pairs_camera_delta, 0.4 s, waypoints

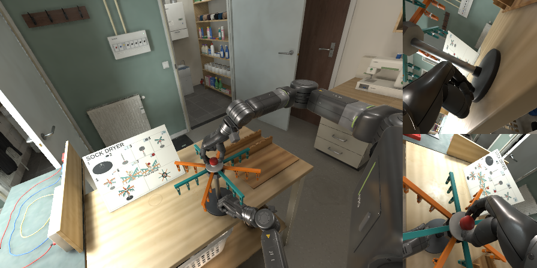R 52 103 723, 15 82 56, -98 4 21, 30, tips 15 27 125, 24 73 125, 6 71 125, -10 40 66, -21 39 60. L 91 332 810, -53 58 62, 44 81 -38, 0, tips 21 -44 80, 17 -51 125, 6 -43 75, -10 -40 66, -22 -38 60. Base. Camera 758, -15 -82 -56

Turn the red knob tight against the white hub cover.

R: position x=-2 y=+0 z=-1 rotation rx=+5.0 ry=+26.0 rz=+18.4 grip=-24 thumb thumb_x=+6 thumb_y=+42 thumb_z=-21 index index_x=-3 index_y=-27 index_z=-8 middle middle_x=-1 middle_y=-24 middle_z=-10 ring ring_x=+0 ring_y=+0 ring_z=-4 little little_x=+1 little_y=+0 little_z=-3 | L: position x=+0 y=+9 z=+3 rotation rx=-0.9 ry=+0.3 rz=-0.5 thumb thumb_x=+0 thumb_y=+0 thumb_z=+0 index index_x=+1 index_y=+4 index_z=-2 middle middle_x=+0 middle_y=+0 middle_z=+1 ring ring_x=+0 ring_y=+0 ring_z=+0 little little_x=+0 little_y=+0 little_z=+0 | base forward=+0 left=+0 turn_left=+0.0
